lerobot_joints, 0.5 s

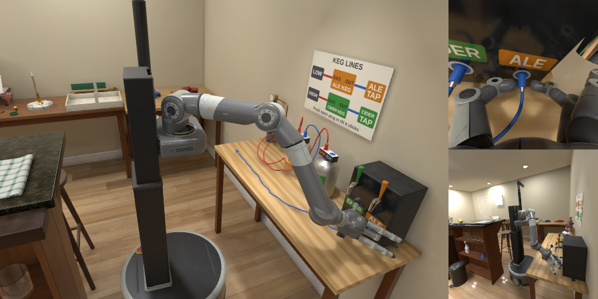R joints 39 80 -15 65 -45 -55 135, 736 -499 822, 87 -7 -50, 5 -98 21, 26, tips 0 -25 157, 30 124 157, 0 23 160, -30 124 157. Torso joints 834. Base. Camera -102 -1112 1610, 28 84 -47, 95 -30 4
{"j1.pos": 39.1, "j2.pos": 80.2, "j3.pos": -15.0, "j4.pos": 65.2, "j5.pos": -45.4, "j6.pos": -55.2, "j7.pos": 134.8, "grip.pos": 17, "thumb_x.pos": 0.0, "thumb_y.pos": -25.5, "thumb_z.pos": 157.5, "index_x.pos": 30.3, "index_y.pos": 124.5, "index_z.pos": 157.2, "middle_x.pos": 0.0, "middle_y.pos": 23.4, "middle_z.pos": 160.1, "ring_x.pos": -30.3, "ring_y.pos": 124.0, "ring_z.pos": 157.3, "t1.pos": 834.2, "forward.pos": 0.0, "left.pos": 0.0, "turn_left.pos": 0.0}

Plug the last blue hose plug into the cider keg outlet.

{"j1.pos": 39.4, "j2.pos": 71.4, "j3.pos": -14.1, "j4.pos": 81.4, "j5.pos": -42.2, "j6.pos": -57.6, "j7.pos": 129.6, "grip.pos": 17, "thumb_x.pos": 0.0, "thumb_y.pos": -25.8, "thumb_z.pos": 157.6, "index_x.pos": 30.3, "index_y.pos": 124.3, "index_z.pos": 156.4, "middle_x.pos": 0.0, "middle_y.pos": 23.6, "middle_z.pos": 160.5, "ring_x.pos": -30.3, "ring_y.pos": 124.0, "ring_z.pos": 157.4, "t1.pos": 834.3, "forward.pos": 0.2, "left.pos": 0.0, "turn_left.pos": 0.0}
